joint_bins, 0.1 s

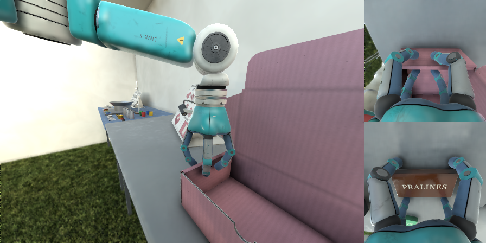R joints 53 75 -55 75 -92 81 -101, 488 -531 16, -1 0 -100, 35 -94 0, 105, tips 0 -59 123, 60 0 123, 0 60 124, -59 0 123. L joints 99 27 -88 95 -83 75 87, 409 8 71, -1 1 -100, 100 0 -1, 33, tips 0 23 123, 25 0 123, 0 -24 123, -25 0 123. Torso joints 364. Base. Head 10 14. Camera 170 17 225, 95 17 -25, 18 -98 0

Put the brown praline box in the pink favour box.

128 128 128 128 128 128 128 205 128 129 128 126 128 128 128 127 128 129 128 128 127 128 127 128 127 127 128 49 128 127 128 127 128 128 128 129 128 129 128 128 128 128 128 128 128 128
